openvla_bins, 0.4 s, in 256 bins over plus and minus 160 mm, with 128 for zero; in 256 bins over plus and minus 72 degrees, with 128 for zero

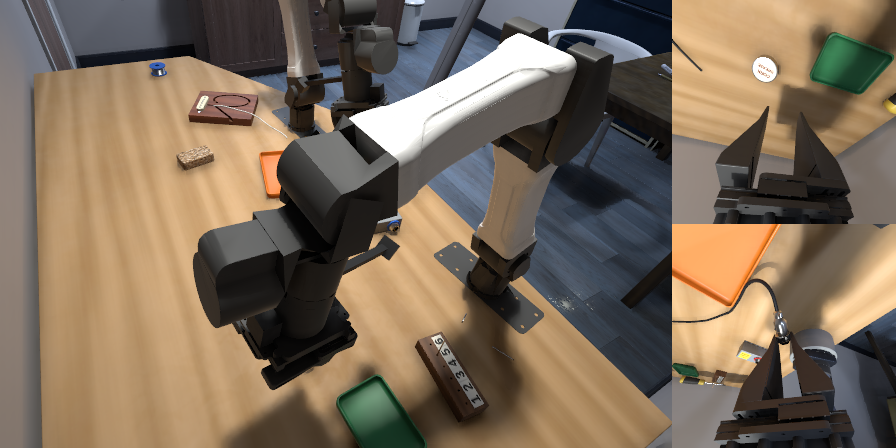R 17 -176 827, 14 84 53, 39 -53 75, 17. L -23 144 466, -23 74 63, 58 63 -53, 38. Camera 542, 8 -70 -70

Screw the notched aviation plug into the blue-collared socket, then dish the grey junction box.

127 147 91 126 184 151 23 76 85 137 114 99 158 129
